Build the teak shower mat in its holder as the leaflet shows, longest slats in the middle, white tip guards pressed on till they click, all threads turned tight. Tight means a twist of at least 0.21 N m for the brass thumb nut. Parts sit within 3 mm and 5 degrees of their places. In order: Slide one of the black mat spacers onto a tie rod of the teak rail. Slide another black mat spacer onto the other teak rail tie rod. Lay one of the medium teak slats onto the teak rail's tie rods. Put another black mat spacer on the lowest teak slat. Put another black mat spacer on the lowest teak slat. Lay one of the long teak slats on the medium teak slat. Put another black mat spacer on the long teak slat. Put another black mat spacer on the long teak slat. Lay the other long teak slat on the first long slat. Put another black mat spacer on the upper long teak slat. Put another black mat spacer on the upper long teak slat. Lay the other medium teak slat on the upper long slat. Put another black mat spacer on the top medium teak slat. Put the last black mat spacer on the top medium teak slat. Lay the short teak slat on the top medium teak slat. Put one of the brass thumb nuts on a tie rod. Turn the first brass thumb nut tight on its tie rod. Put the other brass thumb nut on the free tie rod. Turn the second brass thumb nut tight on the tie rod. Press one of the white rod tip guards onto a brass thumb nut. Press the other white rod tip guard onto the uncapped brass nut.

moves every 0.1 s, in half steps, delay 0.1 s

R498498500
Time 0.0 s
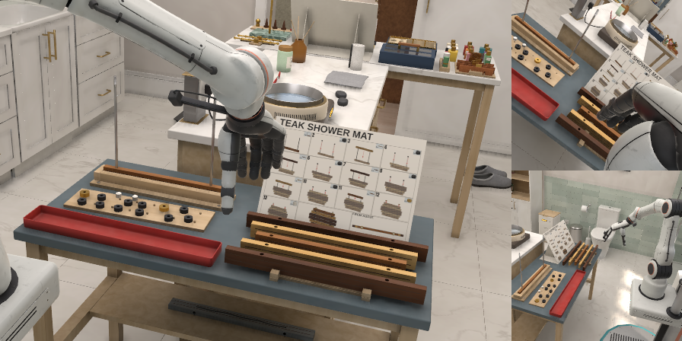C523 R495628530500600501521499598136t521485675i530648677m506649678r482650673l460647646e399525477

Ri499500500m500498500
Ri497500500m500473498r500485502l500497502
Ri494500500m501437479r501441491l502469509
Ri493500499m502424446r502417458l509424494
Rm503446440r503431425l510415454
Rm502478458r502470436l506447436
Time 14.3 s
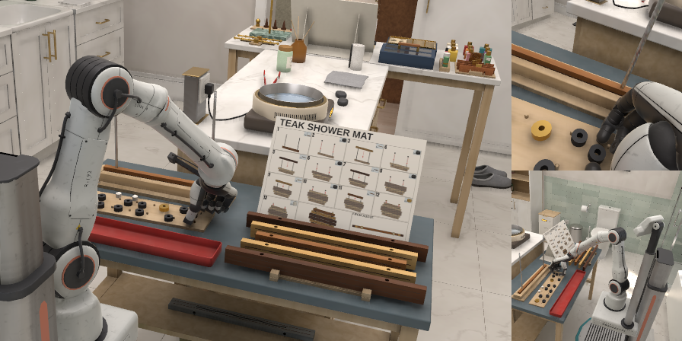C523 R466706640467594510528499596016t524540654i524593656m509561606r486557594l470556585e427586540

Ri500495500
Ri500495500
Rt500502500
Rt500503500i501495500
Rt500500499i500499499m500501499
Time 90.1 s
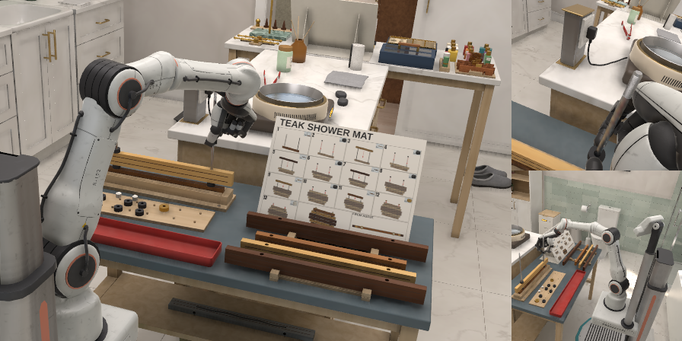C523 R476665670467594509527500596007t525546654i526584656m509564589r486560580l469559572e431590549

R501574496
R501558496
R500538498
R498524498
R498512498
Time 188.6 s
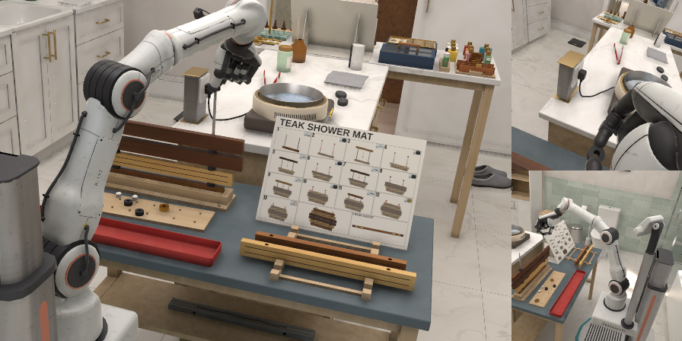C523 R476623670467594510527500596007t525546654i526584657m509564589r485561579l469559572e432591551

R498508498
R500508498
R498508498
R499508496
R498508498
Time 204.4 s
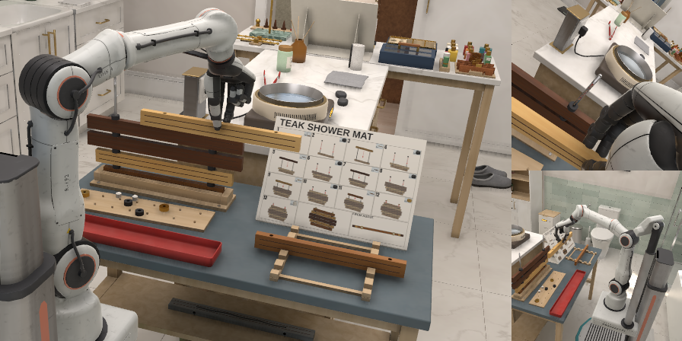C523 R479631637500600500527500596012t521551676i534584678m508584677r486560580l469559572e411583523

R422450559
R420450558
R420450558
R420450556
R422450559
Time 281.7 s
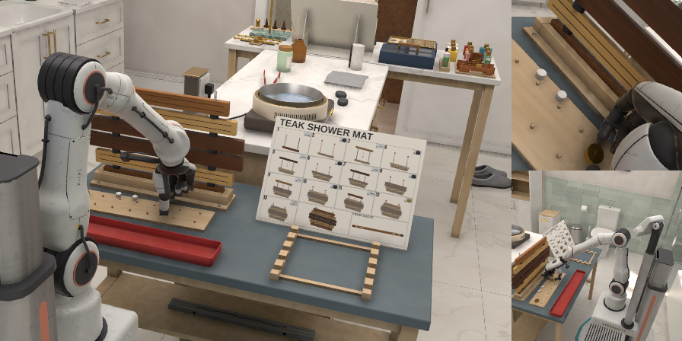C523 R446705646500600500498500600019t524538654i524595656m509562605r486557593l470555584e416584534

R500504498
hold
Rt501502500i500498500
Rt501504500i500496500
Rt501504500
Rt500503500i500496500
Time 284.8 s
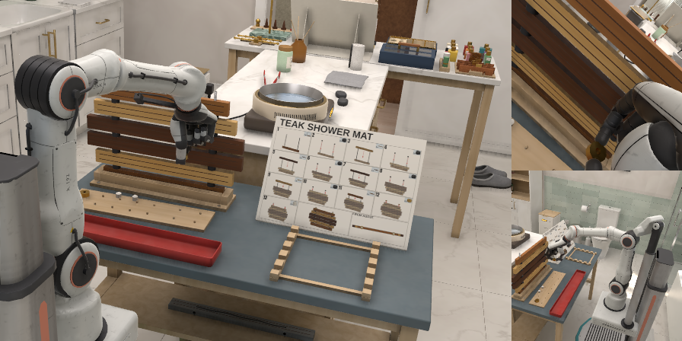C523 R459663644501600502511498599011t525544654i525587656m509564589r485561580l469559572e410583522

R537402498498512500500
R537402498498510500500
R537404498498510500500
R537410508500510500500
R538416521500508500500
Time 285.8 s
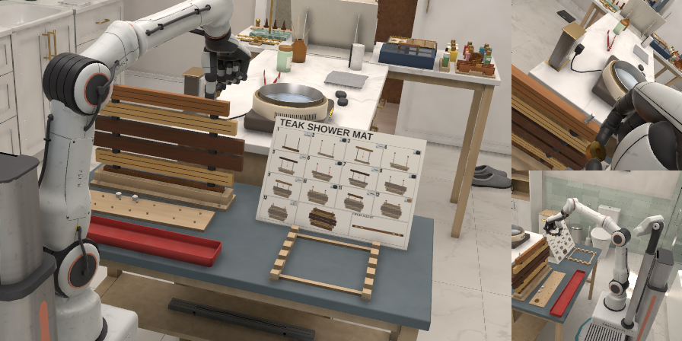C523 R478622653500600500527500596011t525544654i525587656m509564589r485561580l469559572e419584536

R517502555
R513504546
R509502535
R504500519
hold
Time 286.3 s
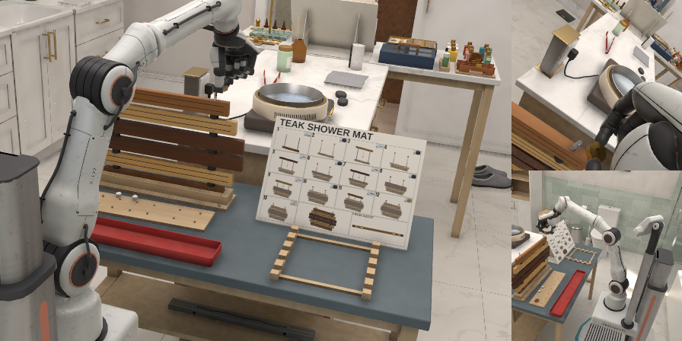C523 R482623666500600499526501596011t525544654i525587656m509564589r485561580l469559572e427589549

hold
hold
hold
R496498499
R492498500
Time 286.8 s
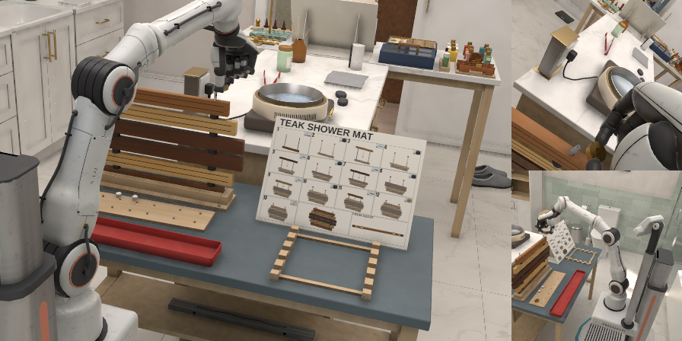C523 R482623667501600500526500596011t525544654i525587656m509564589r485561580l469559572e427589549

R489498502
R489498502
R489498502
R490498500
R490500500
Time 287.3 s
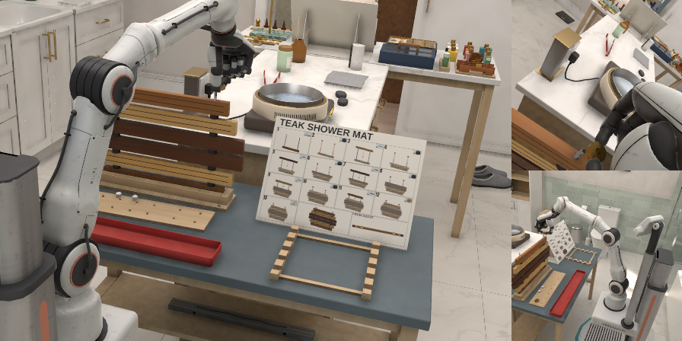C523 R480623668501600500526500596011t525544654i525587656m509564589r485561580l469559572e426589549

R490498500
R490500500
R492502500
R496506501
R498506500
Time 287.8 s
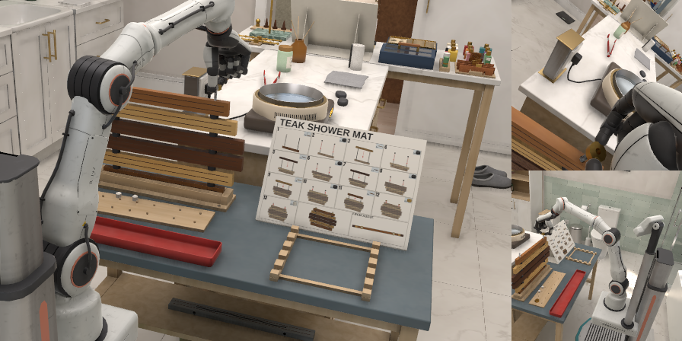C523 R477624669501600500527500596011t525544654i525587656m509564589r485561580l469559572e425588549

R498508498
R499508496
R501508496
R500508498
R500508498
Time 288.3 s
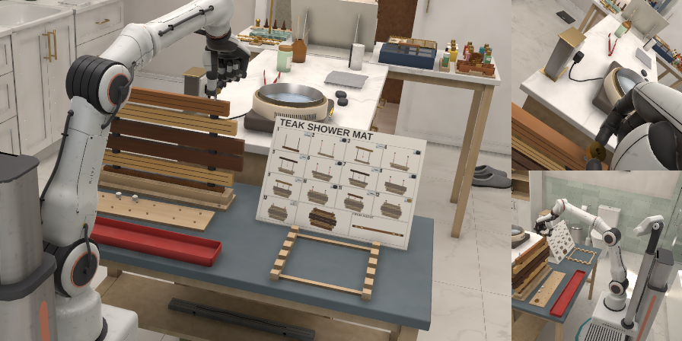C523 R477626669501600500527500596011t525544654i525587656m509564589r485561580l469559572e425588548

R500508498
R500508498
R498510498
R498508498t500506499i501492496r500501499
R500506498
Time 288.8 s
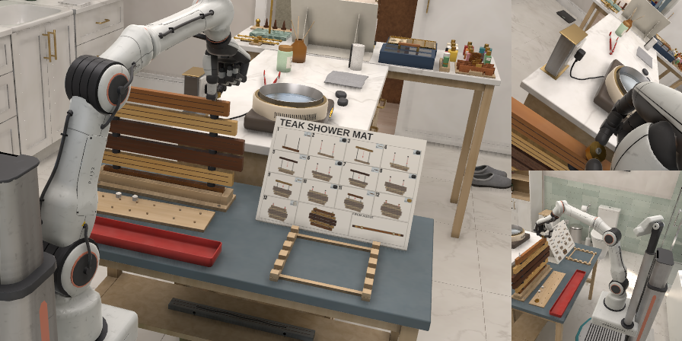C523 R477629669501600500527500596011t525544654i525587656m509564589r485561580l469559572e424588547

R500504498
R500498498
hold
hold
hold
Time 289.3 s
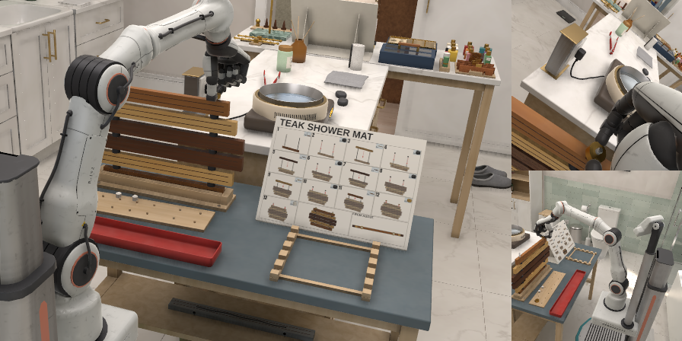C523 R477630669501600500527500596011t524543655i525587656m509564589r486561579l469559572e424588547

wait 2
Rt501508497i501493497m500500501r500500501l500500501
Rt500499499i500501499m500500502r500499502l500499502
Rt499495500i500505500m500499504r500499503l501499503
Rt496496500i504504500m500499504r500499503l501499503
Rt490499500i509501500m500500503r500500503
Rt486504500i513496500m500500503r500500502l501500502
Rt487506500i512494500r500500502
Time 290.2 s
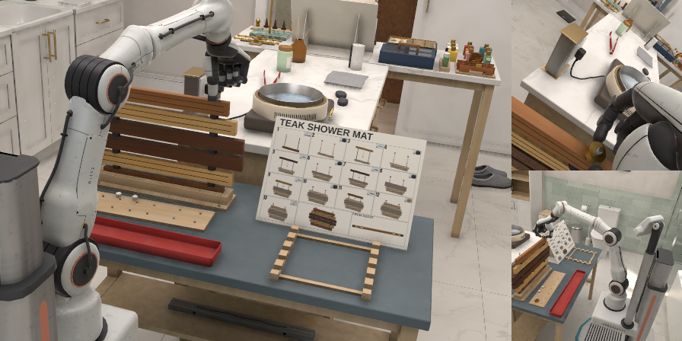C523 R477630669501600500527500596016t517540654i532590655m509564594r486560584l469558576e424588547

Rt494507500i506494500m500500502l500500502
Rt501508499i499492498r500499502
Rt506510498i495490497m500500501
Rt508508499i495492497m500500501
Rt507506499i495494497m500500501
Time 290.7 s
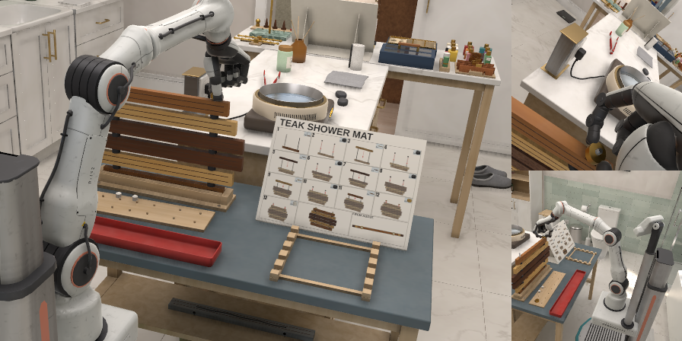C523 R477630669501600500527500596002t510549654i539581655m509564596r486559587l469558578e424588547

Rt508505498i495494497m500500501l501500501
Rt508505498i494494497r500500501
Rt509505497i494495496m500500501
Rt510506497i494495496
Rt511506496i494494496
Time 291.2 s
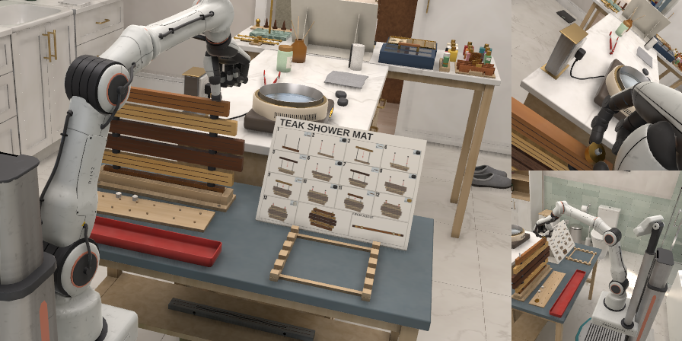C523 R477630669501600500527500596006t514546655i533584656m509564598r486559588l469558579e424588547

Rt510507497i495493497
Rt509508497i496493497
Rt504499500i497501500
Rt502497500i499504500
Rt501495500i500506500
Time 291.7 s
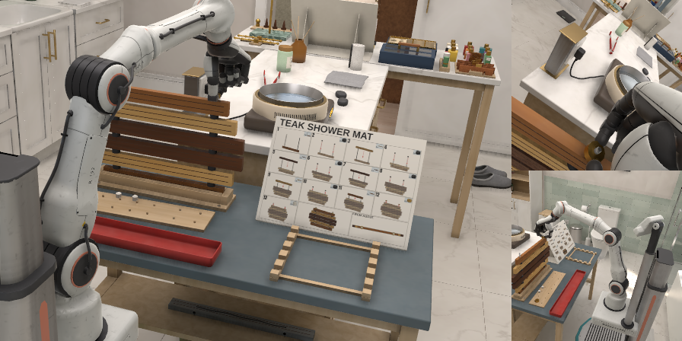C523 R478630669501600500527500596011t523543655i525587656m509564598r486559588l469558579e425588547

Rt499496500i502504500
Rt493499500i507501500
Rt487503500i512497500
Rt486506500i513494500
Rt491506499i509494499
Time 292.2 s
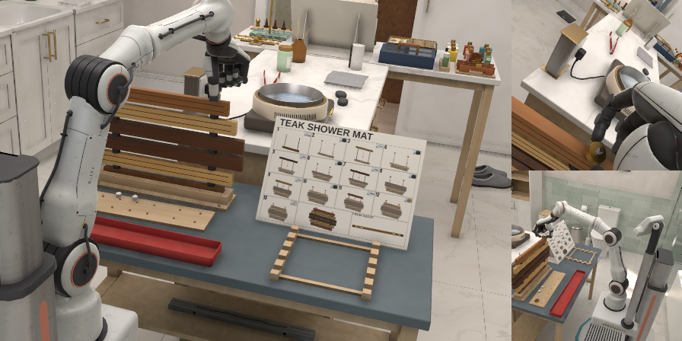C523 R477630669501600500526500596014t514541655i535589656m509564598r486559588l469558579e424588547

Rt499508499i502493499
Rt505510498i496491497
Rt507510498i494490497
Rt507506499i495493497
Rt507505498i495493497
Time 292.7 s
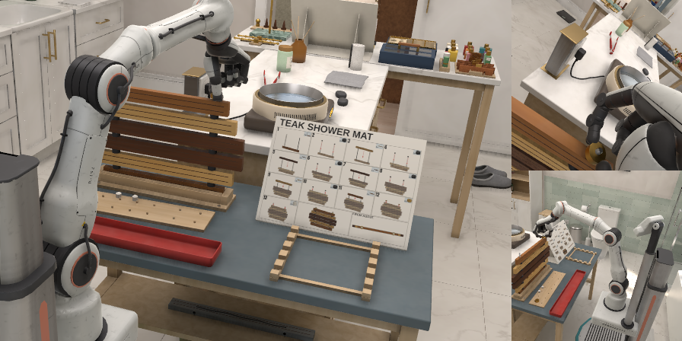C523 R477630669501600500527500596002t510550655i539582656m509564598r486559588l469558579e424588547

Rt508505497i494494496
Rt509505497i494494496
Rt510506497i494494496
Rt511506497i494494496
Rt510507496i494494496
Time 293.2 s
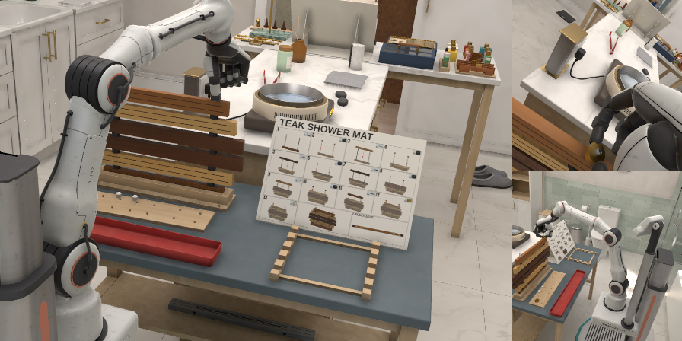C523 R477630669501600500527500596007t516545655i533584656m509564598r486559588l469558579e424588547

Rt509508496i495493496
Rt508509497i498493497
Rt503498500i499502500
Rt502495500i500505500
Rt500495500i500505500
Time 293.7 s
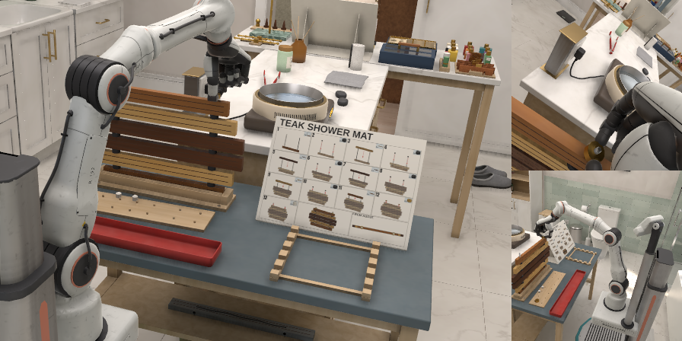C523 R478630669501600500527500596011t524543655i525587656m509564598r486559588l469558579e425588547

Rt495497500i504503500
Rt489501500i510499500
Rt486505500i514496500
Rt488506500i512494500
Rt495507499i504493499
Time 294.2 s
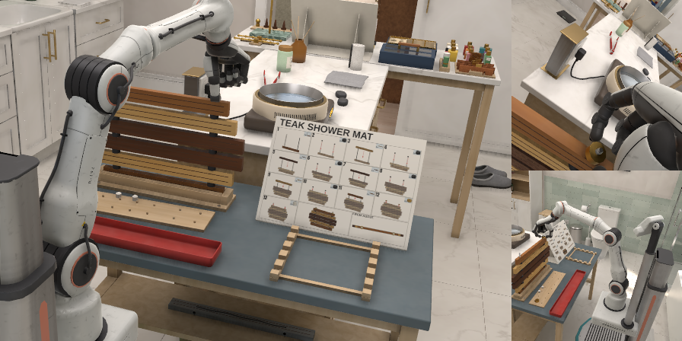C523 R477630669501600500526500596012t511542655i538588656m509564598r486559588l469558579e424588547

Rt502509499i497491498
Rt507511498i494490497
Rt508508498
Rt507506498i495494497
Rt508505498
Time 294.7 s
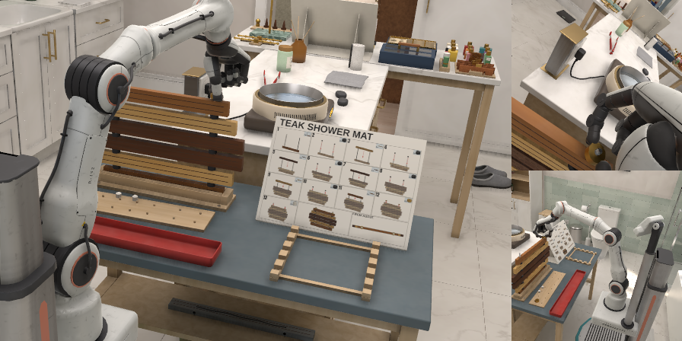C523 R477630669501600500527500596002t511549655i539582656m509564598r486559588l469558579e424588547

Rt509505497i494494496
Rt510506497i494495496
Rt511506497i494495496
Rt510507497i494494497
Rt510507497i495493497
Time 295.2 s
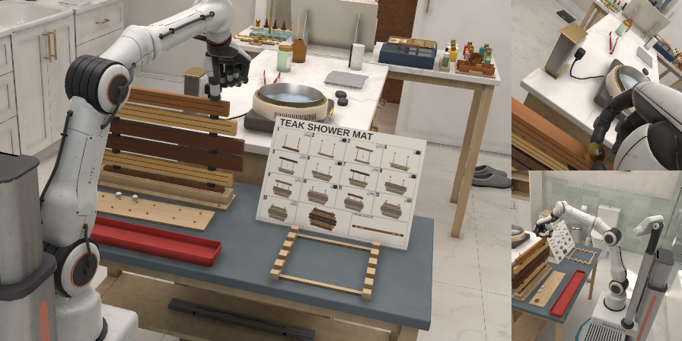C523 R478630669501600500527500596008t518545655i531585656m509564598r486559588l469558579e424588547

hold
Rt504499500i498501500
Rt502496500i499504500
Rt501495500i499506500
Rt498496499i503504499
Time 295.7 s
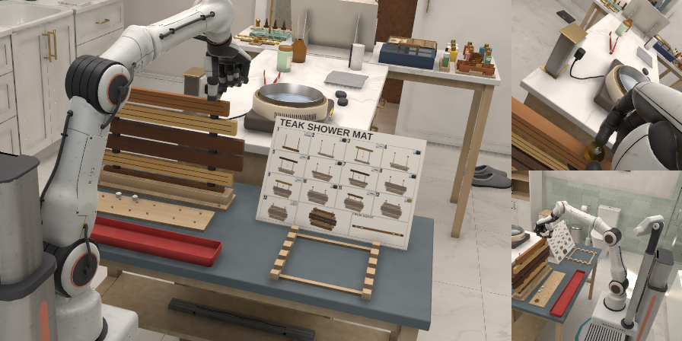C523 R477630669500600500527500596013t524541655i525588656m509564598r486559588l469558579e425588547

Rt492500500i508501500
Rt487504500i513496500
Rt486506500i513494500
Rt492506499i507494499
Rt500508499i500493499
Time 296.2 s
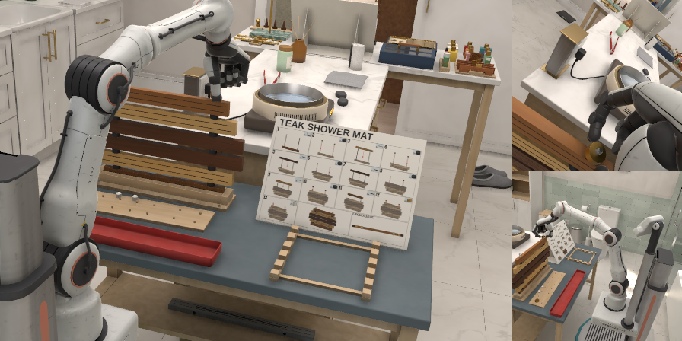C523 R477630669501600500526500596010t509544655i540586656m509564598r486559588l469558579e424588547

Rt506510498i495491497
Rt507510498i494490497
Rt507506498i495493497
Rt507505498
Rt509505498i495494497
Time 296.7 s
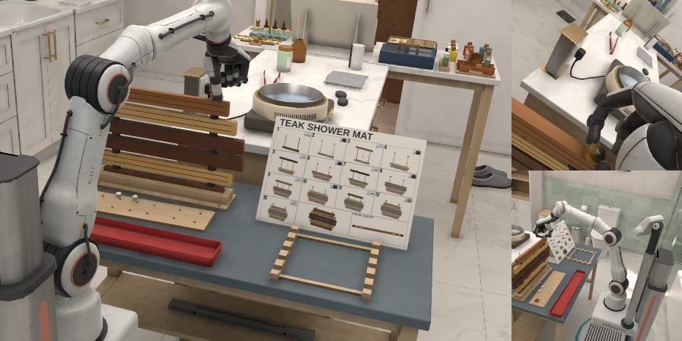C523 R477630669501600500527500596003t511549655i538582656m509564598r486559588l469558579e424588547

Rt510505497i494494496
Rt510506497i493495496
Rt510507496i493494496
Rt510508496i495494496
Rt509508497i496493497
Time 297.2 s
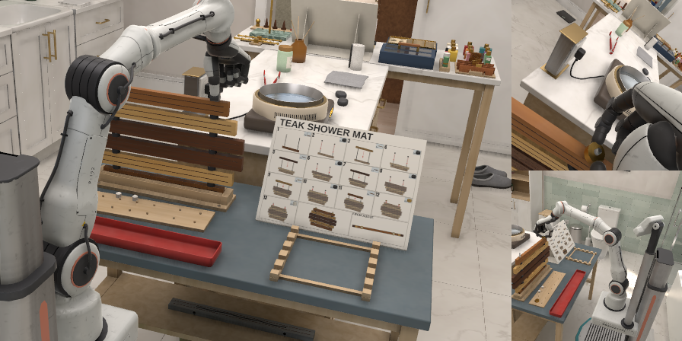C523 R477630669501600500527500596008t519545655i529585656m509564598r486559588l469558579e424588547

Ri498493497
Rt503498500i498503500
Rt502495499i500506500
Rt500495499i501505500
Rt494498500i506502500
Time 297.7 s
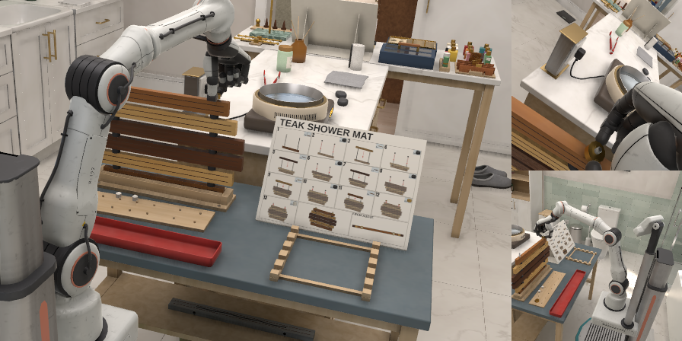C523 R477630669500600500526500596015t524541655i525590655m509564598r486559588l469558579e424588547

Rt488502500i511498500
Rt486505500i514495500
Rt490506500i510494500
Rt497507500i503493499
Rt503509499i496491498
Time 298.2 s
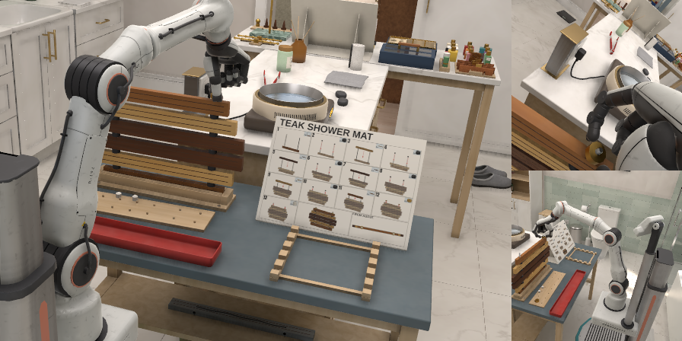C523 R477630669501600500526500596008t509545655i541585656m509564598r486559588l469558579e424588547

Rt506511498i494490497
Rt507507498
Rt507506498i495494497
Rt508505497
Rt509505497i494495496
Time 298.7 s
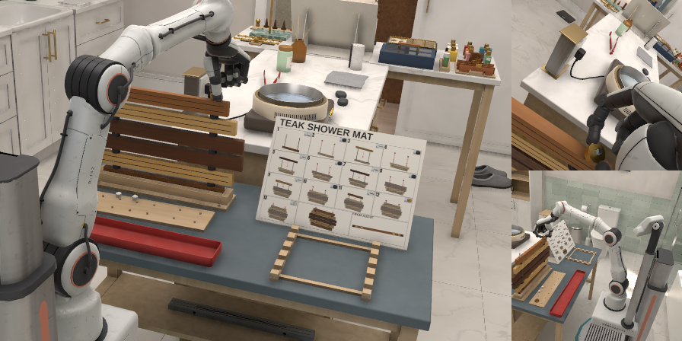C523 R477630669501600500527500596003t511548655i537582656m509564598r486559588l469558579e424588547

Rt510506497i494495496
Rt511506497i494495496
Rt510507497i494494497
Rt509508496i495493496
Rt508508497i497493497
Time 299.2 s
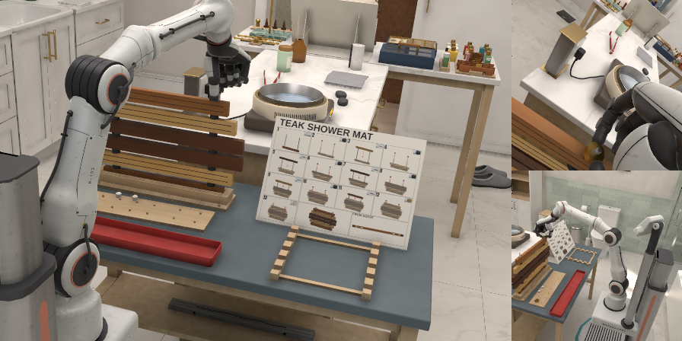C523 R478630669501600500527500596009t520545655i528585656m509564598r486559588l469558579e424588547

Rt504499500i498502500
Rt502496500i500505500
Rt501495499i500506500
Rt497496500i504503500
Rt490500500i509500500
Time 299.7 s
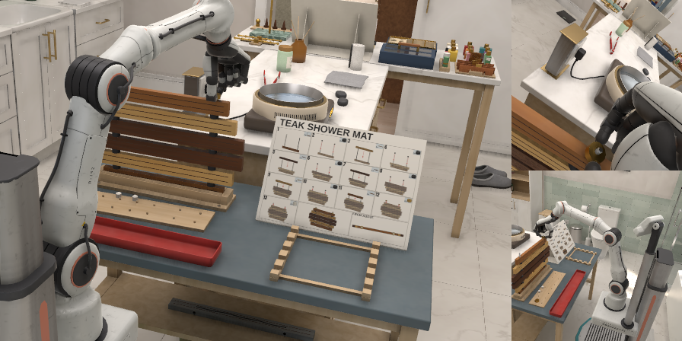C523 R477630669501600500526500596016t524540655i526591656m509564598r486559588l469558579e424588547

Rt486504500i513496500
Rt487506500i512494500
Rt494507499i506493499
Rt501509499i499492498
Rt506511498i494490497
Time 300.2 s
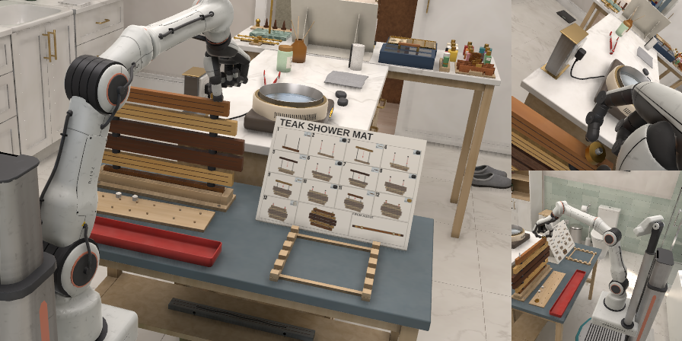C523 R477630669501600500526500596007t508546654i541584655m509564598r486559588l469558579e424588547

Rt508508498
Ri495493497
Rt508505498
R498500498t508505498i494494497
Rt510505497i494494496
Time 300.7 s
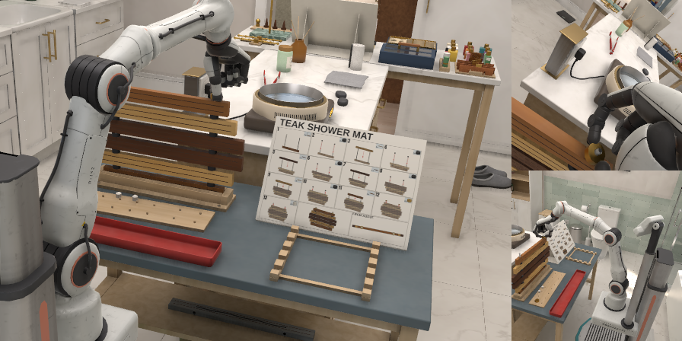C523 R477630669501600500527500596004t512548655i538583656m509564598r486559588l469558579e424588547

Rt510506497i493494496
Rt511507496i494494496
Rt510508497i495494497
Rt509508497i496494497
Rt504499500i497501500
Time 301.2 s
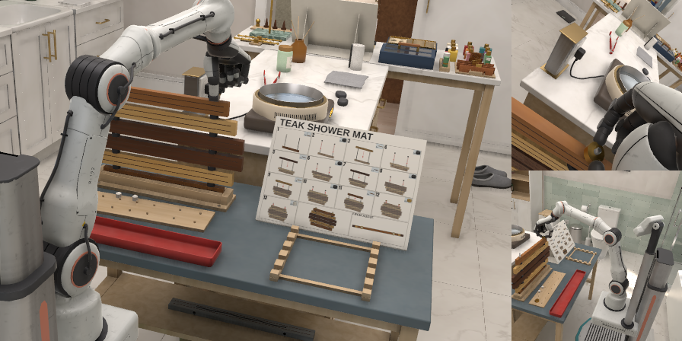C523 R478630669501600500527500596009t521544655i527585656m509564598r486559588l469558579e424588547

Rt503497499i499504500
Rt502495499i500506500
Rt499496500i502504500
Rt493499500i507501500
Rt487503500i512497500
